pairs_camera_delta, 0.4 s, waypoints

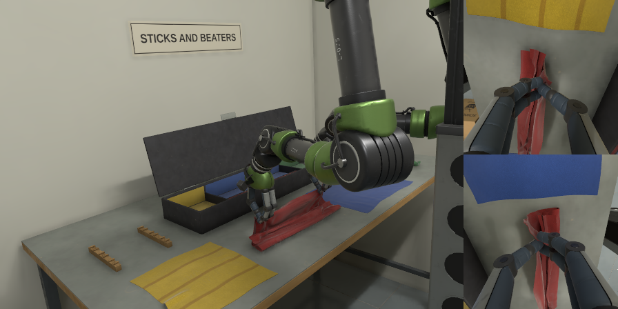R 293 109 1207, 8 97 24, 68 12 -72, 0, tips 0 -4 146, 12 3 147, -12 3 147. L 83 174 1036, 7 97 24, -68 -12 72, 0, tips 0 4 146, 12 -5 147, -12 -5 147. Base. Camera 1295, -8 -97 -24

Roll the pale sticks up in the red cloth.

R: position x=+2 y=+1 z=-3 rotation rx=+0.6 ry=-0.2 rz=+0.7 thumb thumb_x=+0 thumb_y=+29 thumb_z=-19 index index_x=+0 index_y=-23 index_z=-13 middle middle_x=+0 middle_y=-24 middle_z=-13 | L: position x=+2 y=+1 z=-2 rotation rx=+0.5 ry=-0.2 rz=+0.5 thumb thumb_x=+0 thumb_y=-29 thumb_z=-19 index index_x=+0 index_y=+24 index_z=-13 middle middle_x=+0 middle_y=+23 middle_z=-13 | base forward=+0 left=+0 turn_left=+0.0
